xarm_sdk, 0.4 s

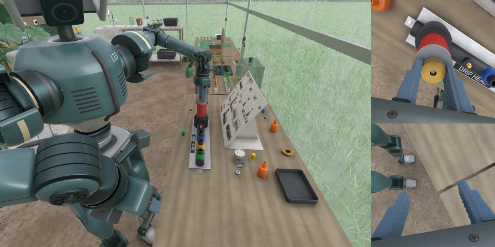R 381 -174 303, -6 43 -90, 99 16 1, 66. L 195 521 192, -1 0 -100, 69 -73 0, 30. Base. Camera 579 -326 648, -41 72 -56, 87 49 -1
right.set_servo_cartesian([381.0, -173.5, 303.3, 179.6, -25.5, 99.4])
right.set_gripper_position(507)
left.set_servo_cartesian([195.3, 521.4, 191.6, -179.7, 0.4, 43.5])
left.set_gripper_position(229)
base.move(0.0, 0.0, 0.0)

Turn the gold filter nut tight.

right.set_servo_cartesian([381.2, -173.6, 303.4, 179.6, -25.5, 99.3])
left.set_servo_cartesian([196.2, 522.2, 191.6, -179.4, -0.3, -6.8])
left.set_gripper_position(152)
base.move(-0.1, 0.1, 0.0)
